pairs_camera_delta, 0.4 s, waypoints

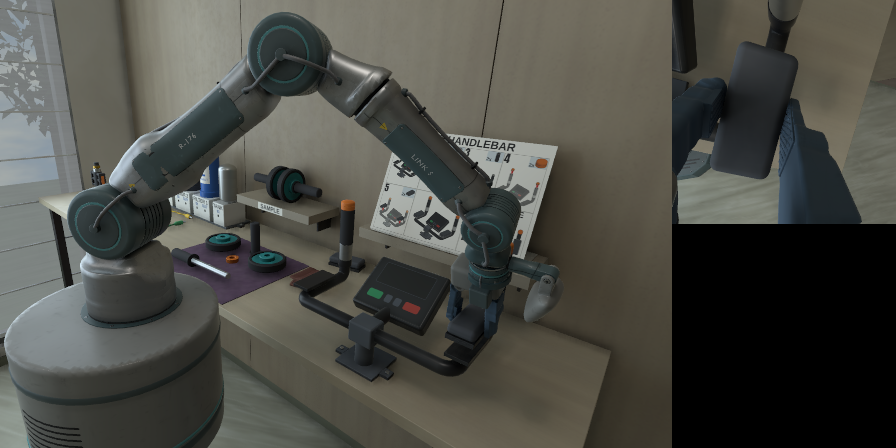R 281 191 750, 19 79 58, 77 24 -59, 55. Base. Camera 579, 4 -95 -32

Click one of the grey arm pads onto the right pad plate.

position x=+0 y=+16 z=+5 rotation rx=+2.8 ry=-0.1 rz=+0.5 grip=-4 | base forward=+0 left=+0 turn_left=+0.0
